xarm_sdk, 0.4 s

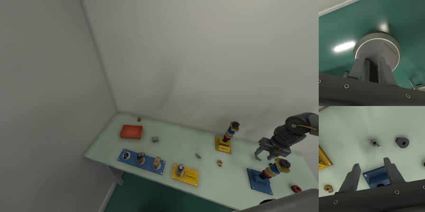R 318 -657 85, 0 0 -100, -61 -79 0, 51. L 190 260 18, 0 0 -100, 50 -87 0, 30. Base. Camera 133 -17 748, 73 -15 -67, -21 -98 0
right.set_servo_cartesian([318.2, -657.5, 84.7, 180.0, 0.3, -37.6])
right.set_gripper_position(395)
left.set_servo_cartesian([190.2, 259.6, 18.4, -179.9, 0.1, 30.1])
left.set_gripper_position(231)
base.move(0.0, 0.0, 0.0)

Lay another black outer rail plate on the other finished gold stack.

right.set_servo_cartesian([215.1, -728.5, 77.3, 179.9, 0.1, -17.1])
left.set_servo_cartesian([189.8, 259.6, 18.5, -179.9, 0.0, 30.1])
